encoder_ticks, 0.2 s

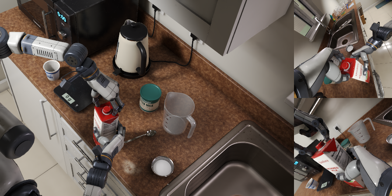R joints 1 21 -29 114 19 -24 84, 453 23 131, 29 93 -20, 95 -30 -1, 61, tips 13 9 124, 22 85 125, 5 85 126, -12 86 122, -27 88 110. L joints 102 41 -94 99 106 -54 -10, 459 26 240, 2 -3 -100, -40 92 -4, 52, tips 15 -14 124, 24 -80 125, 6 -80 125, -10 -40 66, -21 -39 59. Torso joints 678. Camera 4 -556 1248, 46 41 -79, 74 -67 8
2061,2288,1719,3351,2266,1774,3002,61,13,9,124,22,85,125,5,85,126,-12,86,122,-27,88,110,3211,2509,984,3172,3252,1434,1933,52,15,-14,124,24,-80,125,6,-80,125,-10,-40,66,-21,-39,59,678

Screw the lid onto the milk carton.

2063,2278,1717,3355,2248,1753,2995,46,15,35,121,22,70,124,5,77,125,-12,85,122,-28,89,109,3212,2525,986,3188,3251,1432,1933,40,15,-18,124,24,-76,125,6,-76,125,-10,-39,66,-21,-39,60,678
